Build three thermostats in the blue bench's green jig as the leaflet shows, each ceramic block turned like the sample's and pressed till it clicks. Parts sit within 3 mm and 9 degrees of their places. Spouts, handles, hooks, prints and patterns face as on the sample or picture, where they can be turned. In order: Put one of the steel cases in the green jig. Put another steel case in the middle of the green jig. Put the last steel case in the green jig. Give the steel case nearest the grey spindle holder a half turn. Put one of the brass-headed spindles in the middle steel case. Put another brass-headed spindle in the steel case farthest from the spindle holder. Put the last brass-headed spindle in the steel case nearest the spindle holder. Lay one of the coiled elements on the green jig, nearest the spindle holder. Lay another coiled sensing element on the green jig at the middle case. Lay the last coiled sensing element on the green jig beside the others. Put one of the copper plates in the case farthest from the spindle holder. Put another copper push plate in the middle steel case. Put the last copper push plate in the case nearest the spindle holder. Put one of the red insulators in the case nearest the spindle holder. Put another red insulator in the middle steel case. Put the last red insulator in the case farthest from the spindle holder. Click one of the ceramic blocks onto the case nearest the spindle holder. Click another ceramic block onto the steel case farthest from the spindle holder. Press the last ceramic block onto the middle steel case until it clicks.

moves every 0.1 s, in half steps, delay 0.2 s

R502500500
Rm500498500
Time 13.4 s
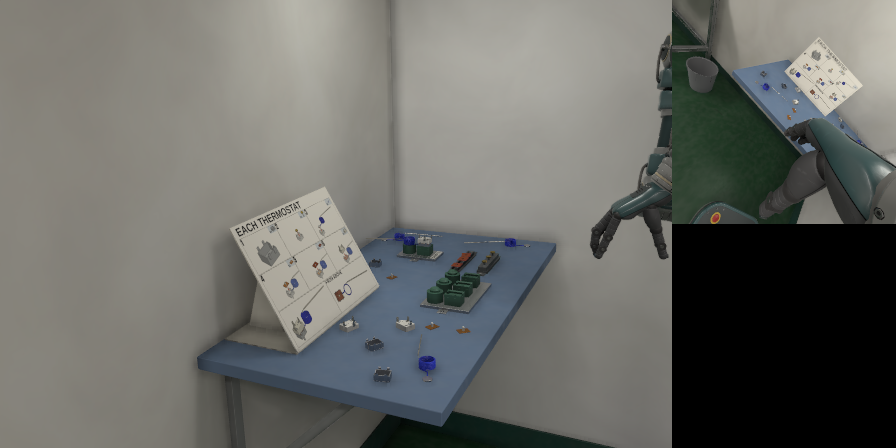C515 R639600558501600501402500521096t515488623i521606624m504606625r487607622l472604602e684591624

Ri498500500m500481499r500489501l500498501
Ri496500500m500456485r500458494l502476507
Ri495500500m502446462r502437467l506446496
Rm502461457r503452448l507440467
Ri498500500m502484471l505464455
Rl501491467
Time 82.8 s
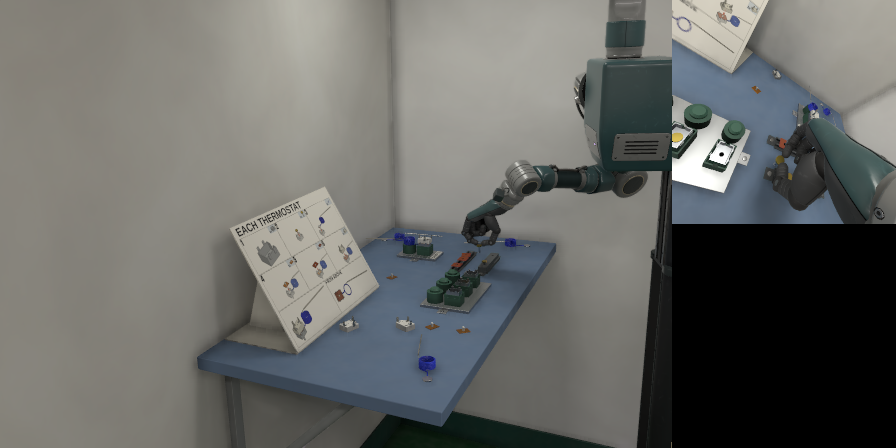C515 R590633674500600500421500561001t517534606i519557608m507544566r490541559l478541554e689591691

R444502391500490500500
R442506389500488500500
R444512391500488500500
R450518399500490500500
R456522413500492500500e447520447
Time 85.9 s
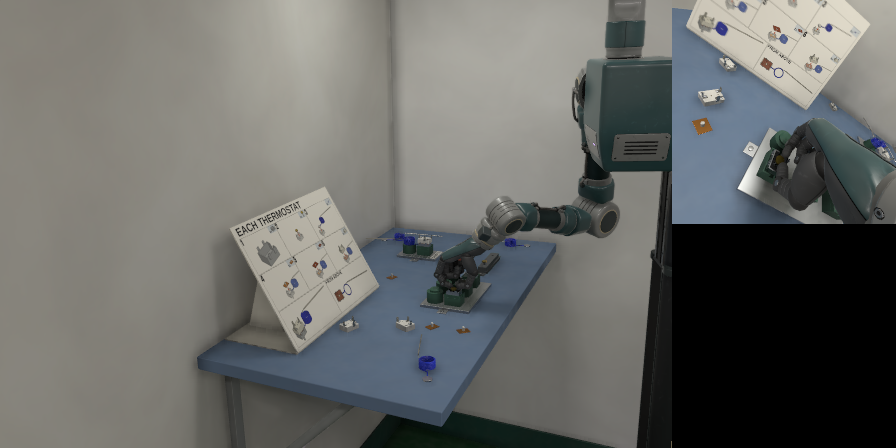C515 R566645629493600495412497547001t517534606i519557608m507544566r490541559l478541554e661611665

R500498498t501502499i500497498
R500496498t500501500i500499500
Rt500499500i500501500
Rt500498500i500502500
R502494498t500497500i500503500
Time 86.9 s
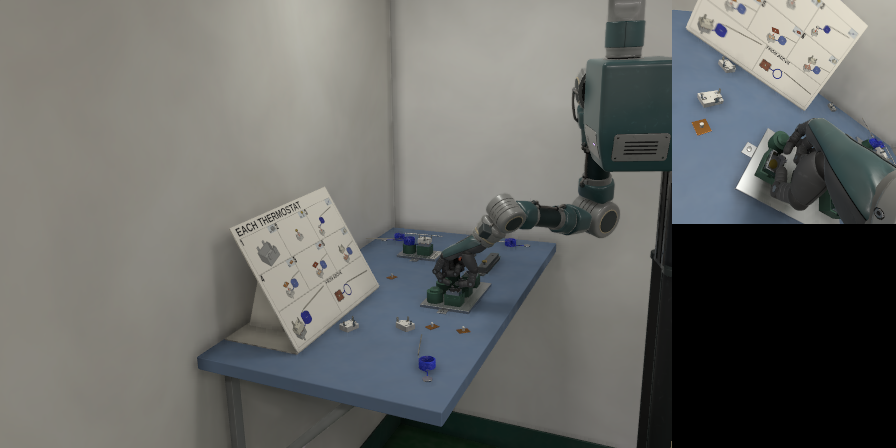C515 R567643630494600495412497547012t517527606i518565608m507544570r490540562l478540555e662611665

R554486597502512496500r500500502
R556490601502514496500
R556494601504512496500l501499501e561452567
R556496601504512496500e561444569
R554498601504514496500e561438567
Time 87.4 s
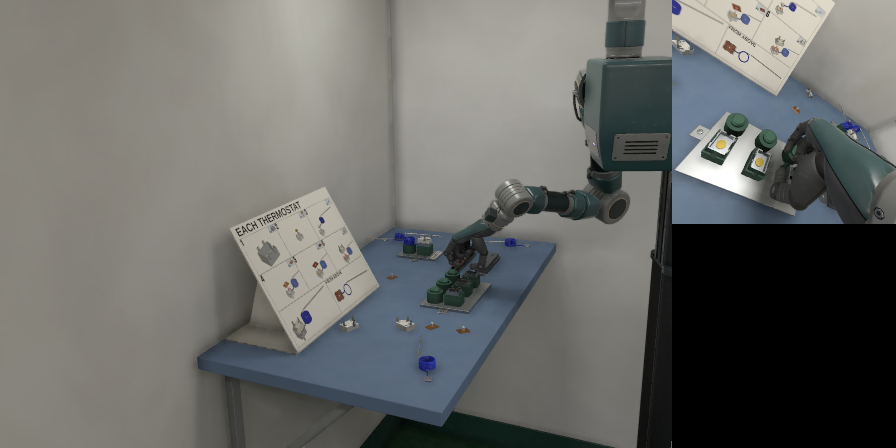C515 R578639651495600496417498555013t517527606i518567608m507544574r490540566l478540558e674604679

R554498601502514496500l501499501
R550502593502512496500
R544504581502510498500
R533506563502508498500
R525506548502506498500
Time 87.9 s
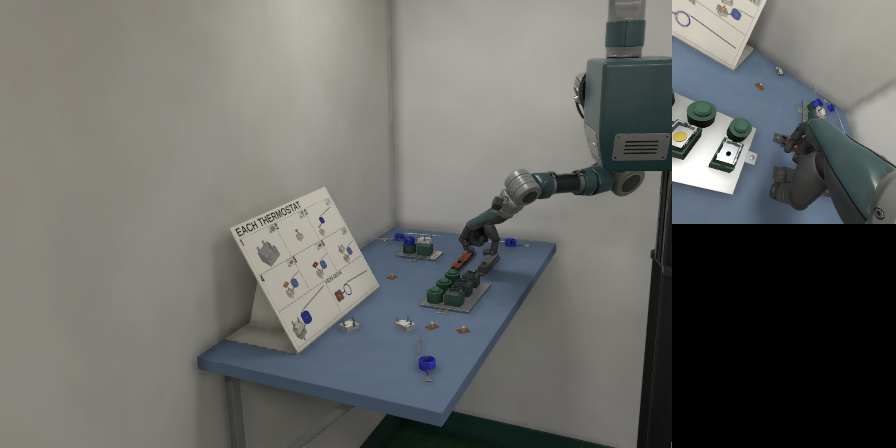C515 R592639677498600499423500564013t517527606i518567608m507544574r490540566l479539560e689589694

R515506530502504498500
R508506514
R504502504
R502500500
R500500500
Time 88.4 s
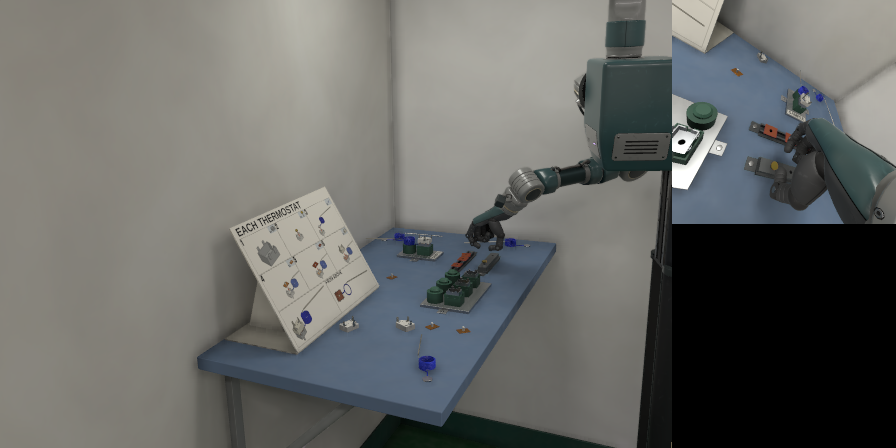C515 R598641688500600500427500568013t517527606i518567608m507544574r490540566l479539560e695581698

hold
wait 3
R500516500500502500500
R500530504e498504498
R500538506
R498534506
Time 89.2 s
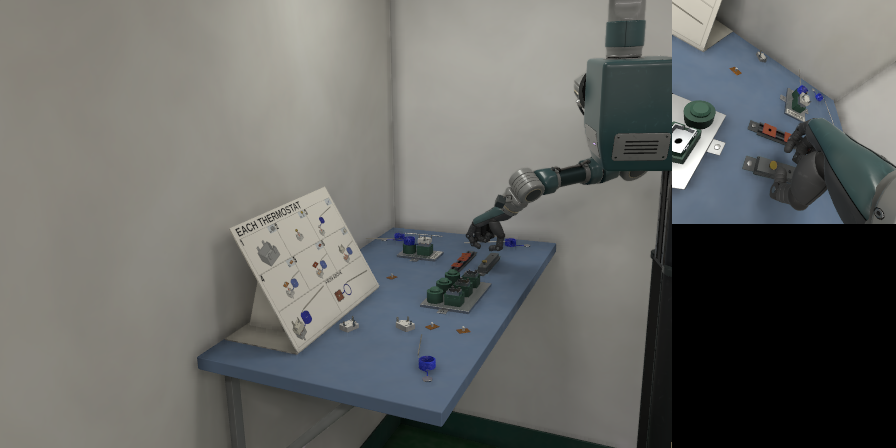C515 R598642689500600500427500568013t517527606i518567608m507544574r490540566l479539560e695581698

R500528502
R500518500
R500510498
hold
R500502500
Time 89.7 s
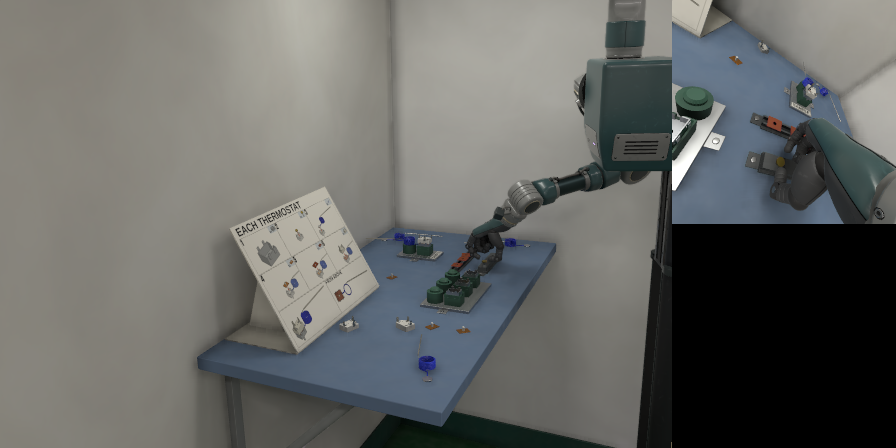C515 R598650690500600500427500568013t517527606i518567608m507544574r490540566l479539560e695583696

hold
hold
hold
R500502498t500503500i500497500
Rt500505500i500495500
Ri500495500
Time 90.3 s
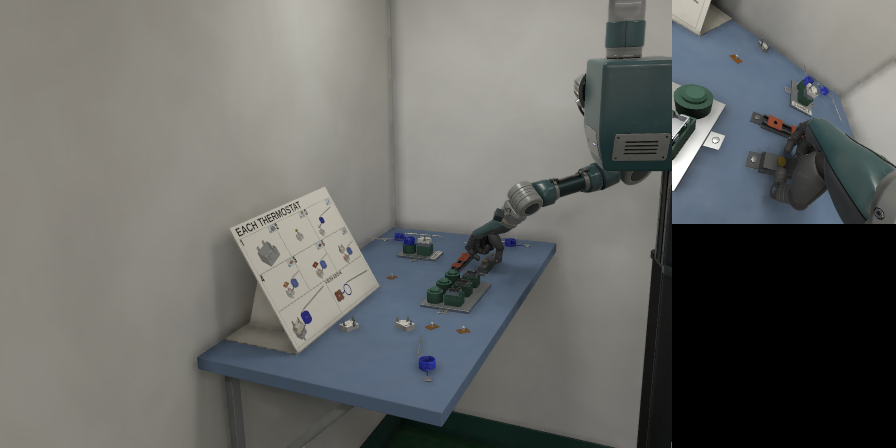C515 R598650691500600500427500569013t517527606i518567608m507544574r490540566l479539560e695583696

R500500498t500503500i501495500
Ri501494500
Rt500502500i501494500
Ri500494500
Rt500500499i500499499l500500499
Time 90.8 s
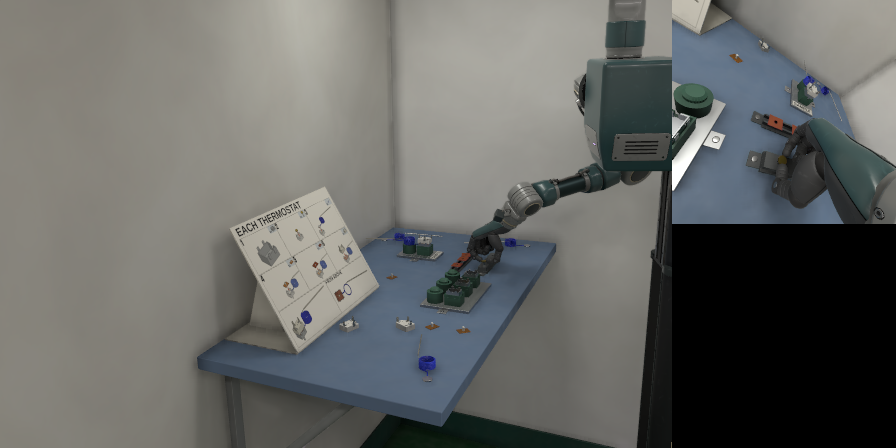C515 R598651691500600500427500568004t517532607i518558608m507544574r490540566l479539560e695583696

Rt500502498i500498497m500500497r500500497l500500498
R500500498l500500497
R500494498t501504499i501496499m500500497r500500497
R500484496m500500497r500500497l501501497
R500472496m500500497r500500497
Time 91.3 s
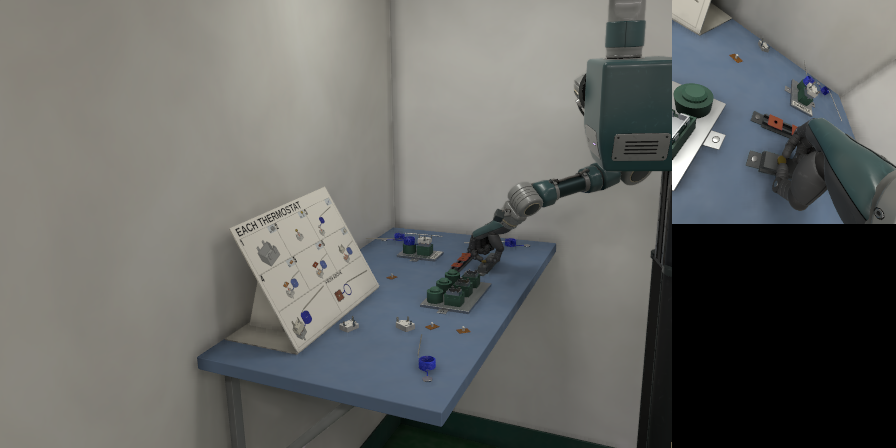C515 R598651690500600500427500569002t517533606i519557607m507544571r490540563l479539557e695583696

R500460494t500503498m500500497r500501498
R494448486500496500500r500501498l500501499
R487440470500492500500e484490520
R473442442502486500500e468512513
R462454419502482500500e452536497
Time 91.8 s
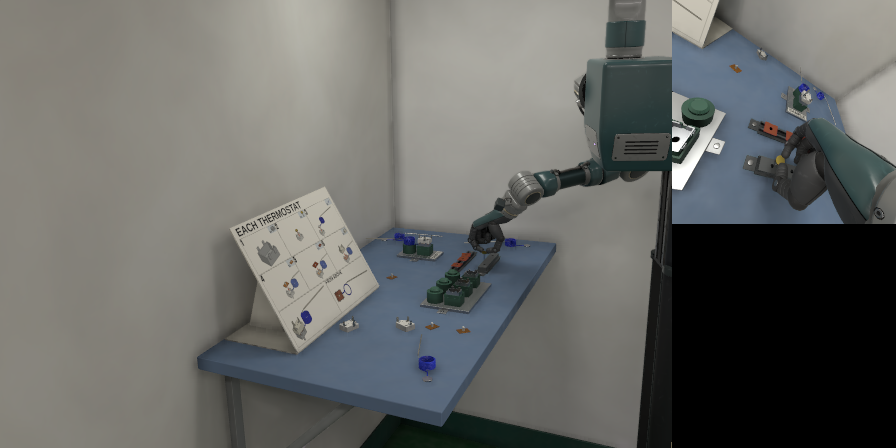C515 R597640688500600500426500567001t518533607i519556608m507544567r490541560l479541554e694581699

R454472403500480500500e442554481
R452490401500478500500
R456506409500478500500
R463518421500482500500
R473528442500488500500
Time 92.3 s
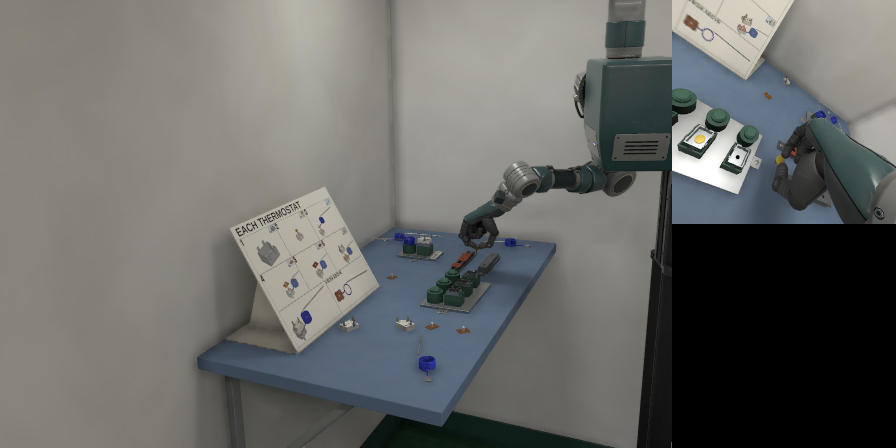C515 R587634668499600500416499554001t518533607i519556608m507544567r490541559l479541554e683591695

R483532462500492500500
R494526482
R498518494498498500500
hold
hold
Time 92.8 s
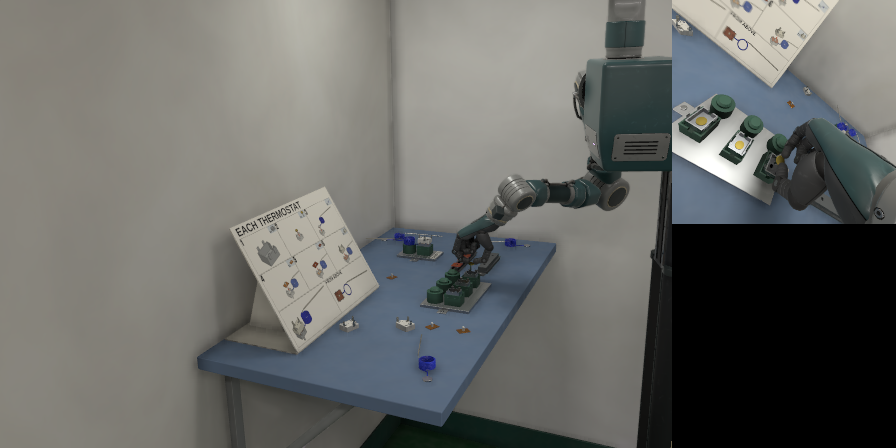C515 R582640657500600501412500547001t518533607i519556608m507544567r490541559l479541554e676599688

R502500498
hold
hold
R500500498
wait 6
R500506502492500498500
R500512508486500496500
R502516510484502496500
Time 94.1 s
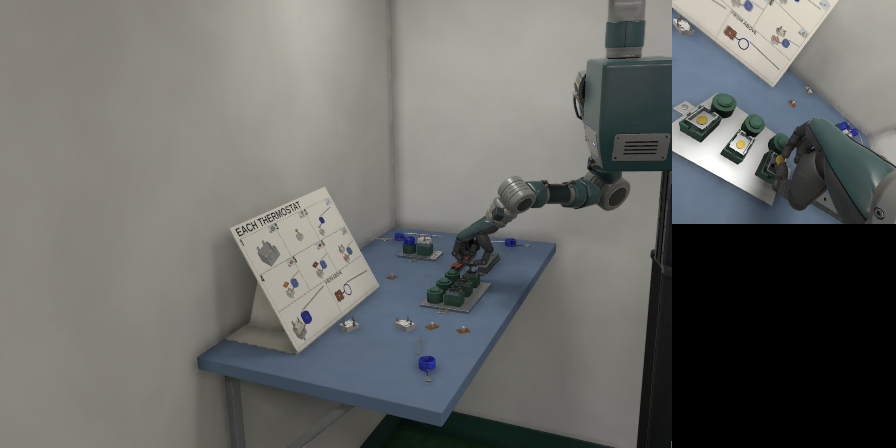C515 R582641657500600499412500547001t518533607i519556608m507544567r490541559l479541554e677598688

R502514506488502496500
R502514502
R500512498
R500510498
hold
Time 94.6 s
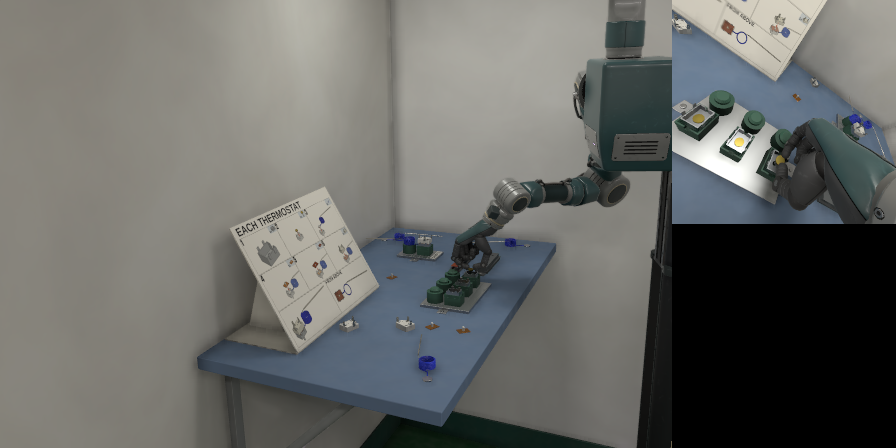C515 R582645659503599490412507547001t518533607i519556608m507544567r490541559l479541554e678597690

R502502498
hold
hold
hold
R500498498t500502499i500498499
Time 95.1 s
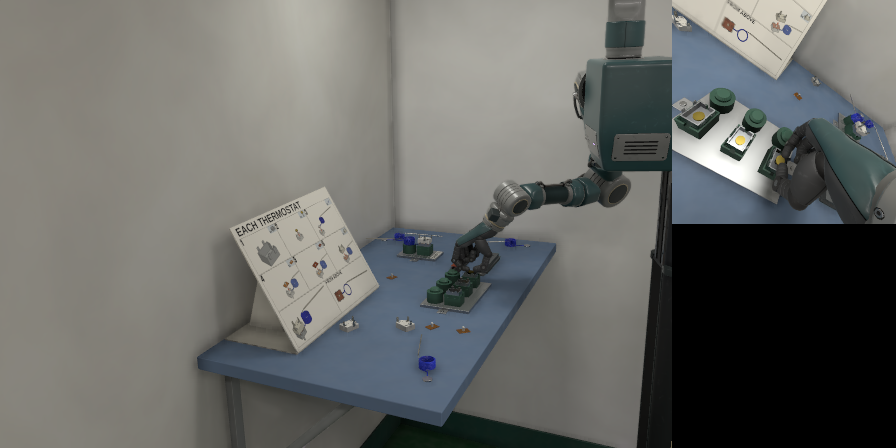C515 R582646659503599490412507547001t518533607i519556608m507544567r490541559l479541554e678597690

Rt500501500i500499500
Rt500499500i500501500
R500496498t500498500
R500492498t500498500i500502500e496494512
R500484498t500494500i499508500m500500503r500500502l500500502e496492514
R502470498t499493501i498510499m500500505r500498503e496492512
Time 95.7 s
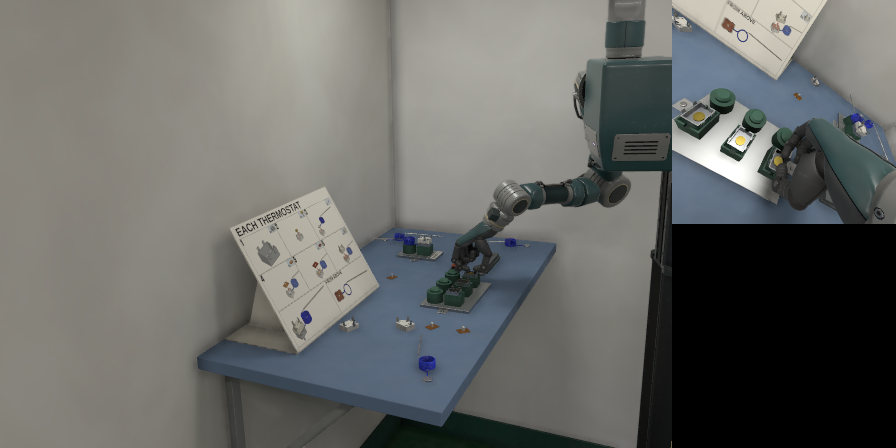C515 R582645659503599490412507547003t518532607i519557608m507544567r490541559l479541554e678597691

R502456498t500497500m500500505r500498503l500500503
R502454498m500500504r500499503
R500462498t500501499i500501500l500500502
R500474498
R500484498r500501501l500499501
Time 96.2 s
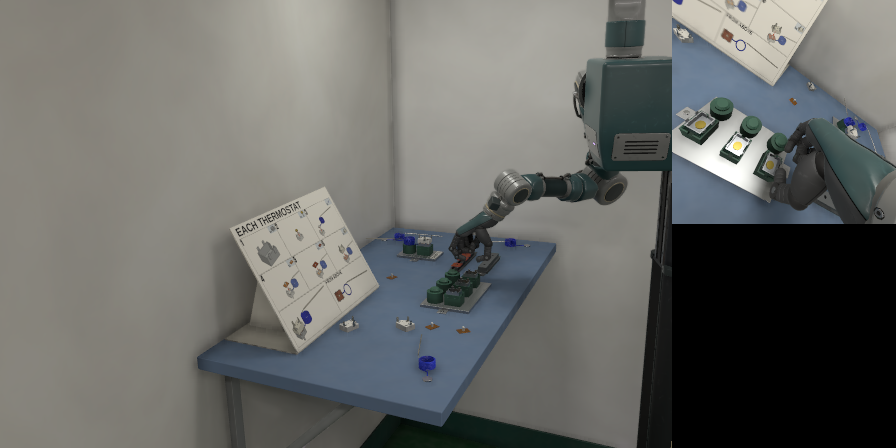C515 R582638659502599490412507547014t518526607i517567608m507544573r490539563l478541557e676595692

R500492498r500501501
Rr500501501
Rr500500501l501499501
Rr500500501
hold
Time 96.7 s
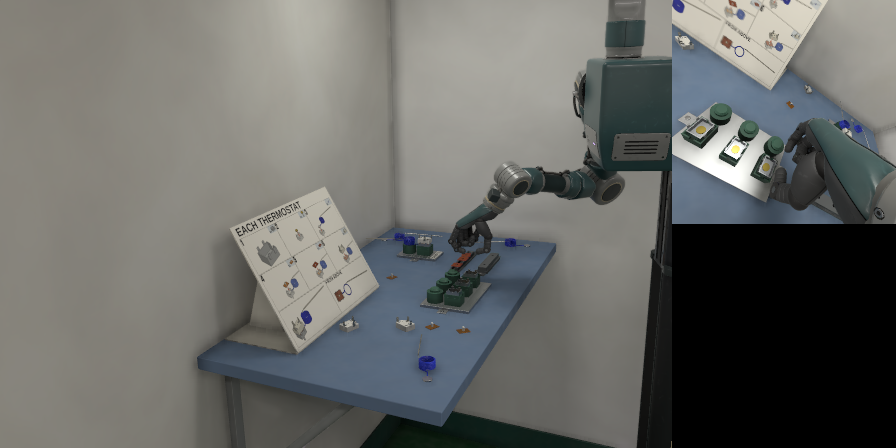C515 R582634659503599490412507547013t518527606i517567608m507544574r490540566l479539559e675595693

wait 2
Rt500499501i500501502m499500501
Rt500494509i500509511m499501512
Rt500481516i500523517m498509532
Rt499470515i505532513m499538546
Rt501471507m501559535
Rt499481500i505509499m502543516
Rt498492499i503504499m502524502
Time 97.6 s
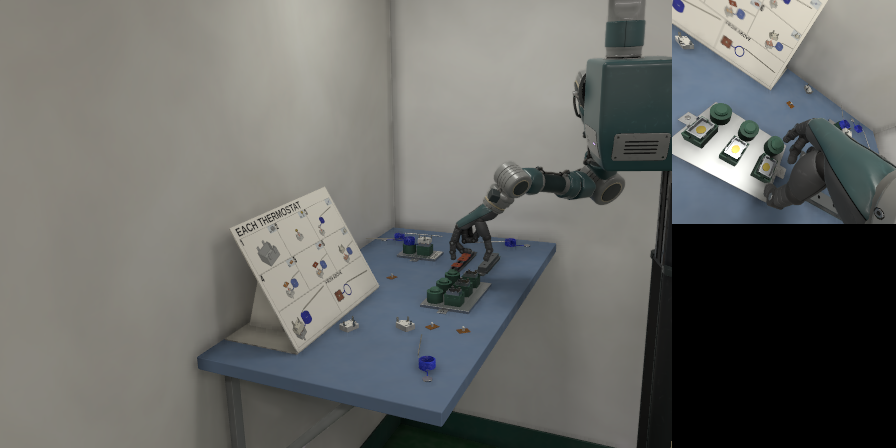C515 R582634659503599489412507547079t517496625i521601626m505580623r490540566l479539560e675595693

Rt497496499m500510500
hold
R502498498t499502501i500499501m500499500
R508496512500502500500t500508502i500492501m500491500
R519492528502506500500t500512502i500487501m500489500
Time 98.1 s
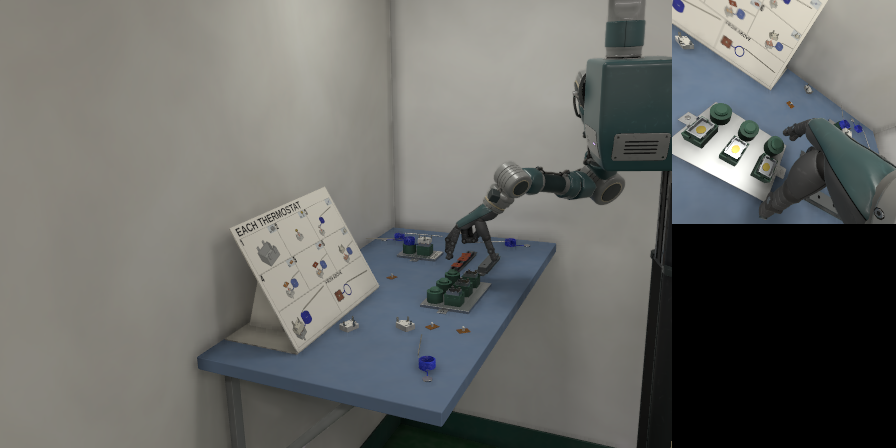C515 R582634659503599489412507547096t515488623i524605625m506605626r490540566l479539560e675595693

R533490553502510500500t500513501i500488500m500489500
R545490573502516502500i500490500m500489500
R554494591504520502500i500490500m500488500
R560496599504522502500t500504499i500489500m500488500
R562498605504522500500t500508499i500497499m500495499e577412531
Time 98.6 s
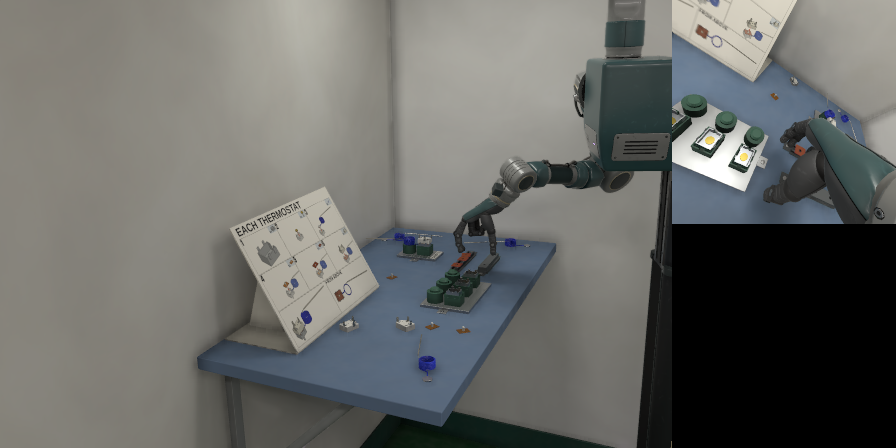C515 R589632671501600490417506555068t515504626i524587626m506588626r490540566l479539560e683588698

R562502609504524500500t500509500i500496500m500496500e572416519
R560504609506524500500t500504500i500499500m500499500
R562504609506524500500t500501500i500495500m500496500r500500499l500500499
R562506611506524500500i500499500m500499500r500501500l500500501e561466465
R560506613506524500500t500504500r500501500l500500501e559506435
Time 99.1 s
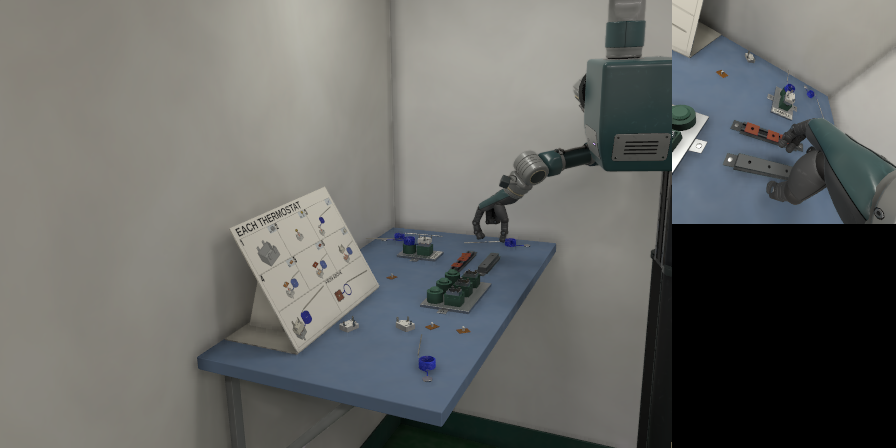C515 R606632699499600494429504571051t515512625i524579626m506579625r490540566l479539560e702569703

R560510615506524500500i500499500m500498500l500500499e546544411
R562514613506524500500t500501500i500501500m501500500l500500499e530554413
R558518605506522498500t500501500m500501500r500499500e513532450
R552522593506520498500i500501500l500500501e504510482
R537524573504516498500
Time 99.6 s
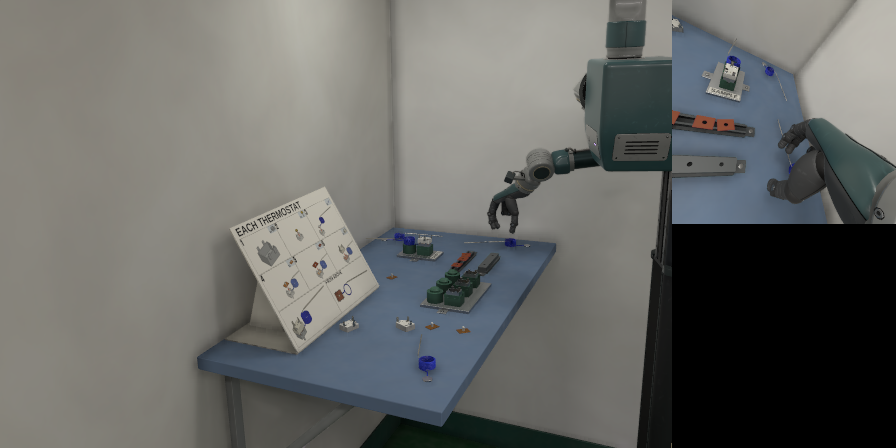C515 R624636730499600498447501585047t515515625i524578626m506577625r490541566l479539559e715572685

R527524552502512500500
R515518530502508500500
R506516512
R500510502
hold
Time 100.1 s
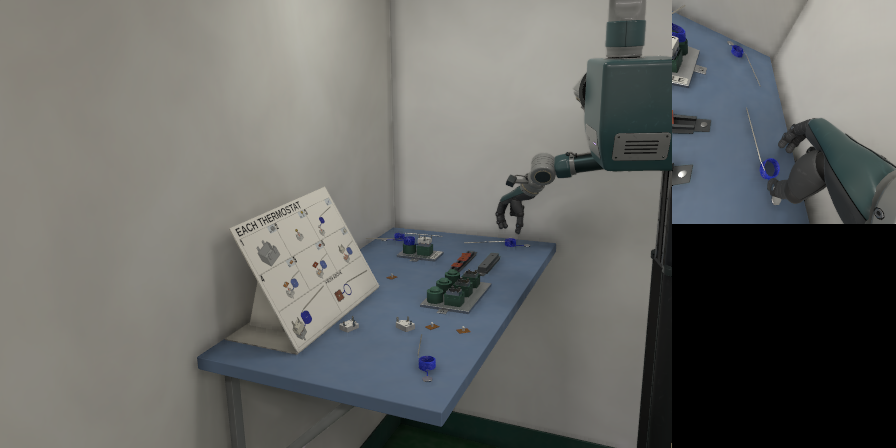C515 R631641742500600500455500589047t515515625i524578626m506578625r490540566l479539560e714573685

hold
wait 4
R500516498500496500500
R502530498500492500500
R504536500500492500500
R502532500502494500500
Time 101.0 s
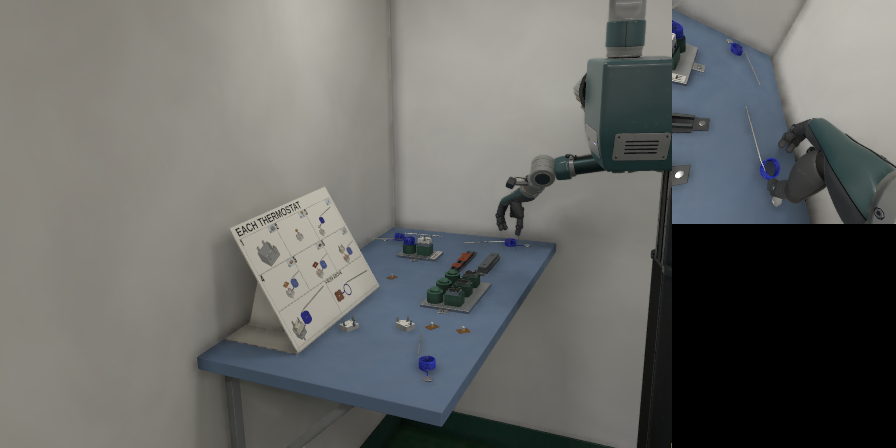C515 R631643742500600500454500589047t515515625i524578626m506578625r490540566l479539560e714574685

R500524500502496500500
R500518498
hold
R500504498
hold
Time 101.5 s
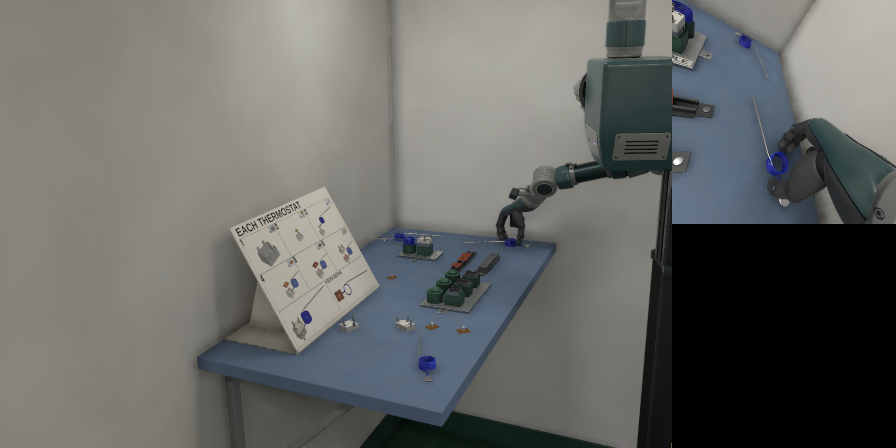C515 R631650742500600500450500587047t515515625i524578626m506578625r490540566l479539560e713575684

hold
R498500498
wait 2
Rt500506500i500495500m500495500
R500502498
Rt500505500i500495500m500495500
Rt500505500i500495500m500495500
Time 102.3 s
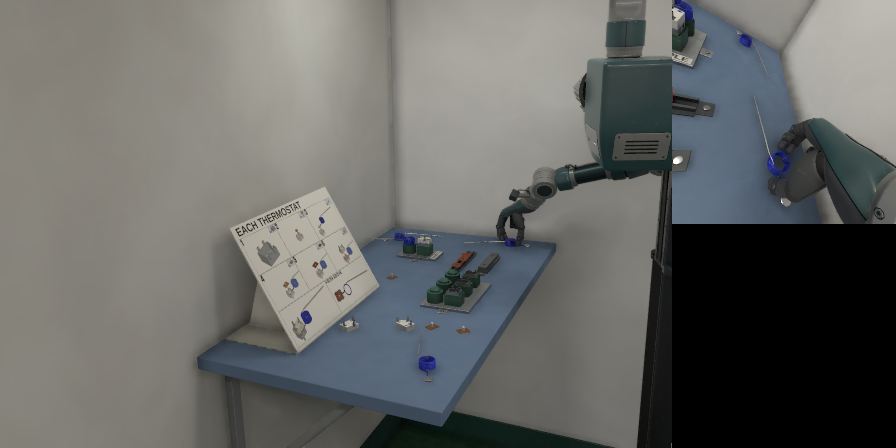C515 R631651742500600500450500587041t515518625i524575626m506575625r490540566l479539560e713576684

Rt500505500i500495500m500495500
Rt500505500i500495500m500495500
Rt500506500i500494500m500495500
Rt500503499i500499499m500499499
Rt500507498i500497499m500498499r500501499l500500499
